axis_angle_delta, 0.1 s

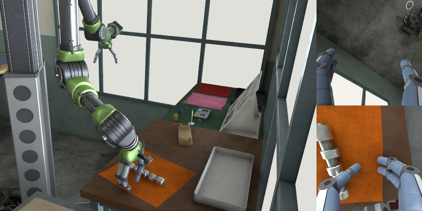R 255 -458 19, 0 0 -100, -78 -62 0, 32, tips 0 -25 145, 12 24 146, -12 24 147. L 254 741 164, 0 0 -100, -100 0 0, 126, tips 0 75 145, 12 -74 147, -12 -74 147. Base. Camera 125 -1246 593, 24 90 -35, 97 -24 5

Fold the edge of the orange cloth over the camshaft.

right position: 0.0 0.0 -0.4; rotation: -0.90 0.42 -0.12 0.2; gripper: 3.3; thumb: 0.0 0.1 0.0; index: 0.0 0.0 0.0; middle: 0.0 0.0 0.0
left position: 0.0 0.0 0.0; rotation: 0.67 -0.74 0.00 0.1
base: 0.0 0.0 0.0
